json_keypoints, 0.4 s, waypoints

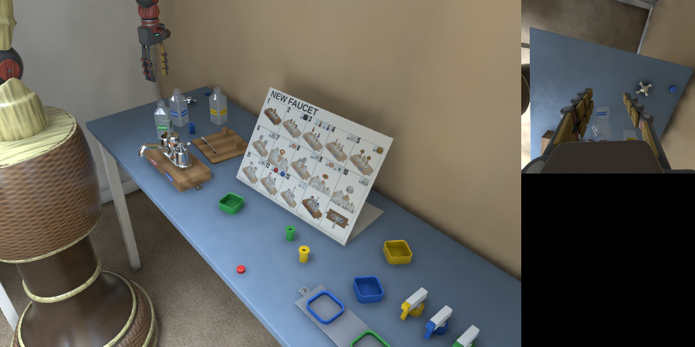R 570 190 166, -1 -1 -100, 97 24 -2, 60. Base. Camera -114 -1239 809, 52 62 -59, 77 -64 0
{"arm": {"points": [572.1, 191.0, 285.9, 531.4, 180.6, 166.5, 609.5, 199.6, 165.3]}, "base": [0.0, 0.0, 0.000]}

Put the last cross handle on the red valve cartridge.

{"arm": {"points": [692.2, 193.2, 190.4, 651.8, 192.7, 70.4, 732.2, 192.5, 70.3]}}
